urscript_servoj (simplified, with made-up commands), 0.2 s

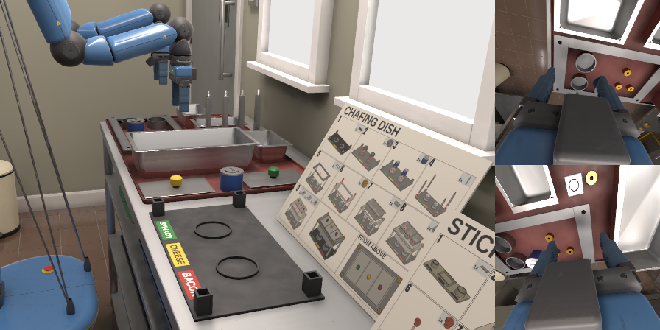R joints -4 13 93 0 -106 4, 512 -185 143, 0 0 -100, 0 -100 0, 82. L joints -14 16 95 0 -111 14, 511 113 173, 0 0 -100, 0 -100 0, 82. Torso joints 816. Base. Camera 146 -1722 490, 34 88 -32, 94 -35 4
right: servoj([-0.0658, 0.2256, 1.6247, -0.0011, -1.8495, 0.0655])
right: rq_move(33)
left: servoj([-0.2377, 0.2706, 1.6592, 0.0007, -1.9298, 0.2380])
left: rq_move(33)
set_torso([0.816])
set_base([0.000, 0.000, 0.0000])

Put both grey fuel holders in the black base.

right: servoj([-0.0574, 0.2240, 1.6255, 0.0030, -1.8482, 0.0582])
left: servoj([-0.2461, 0.2725, 1.6581, -0.0034, -1.9314, 0.2449])
set_base([0.000, 0.016, -0.0013])
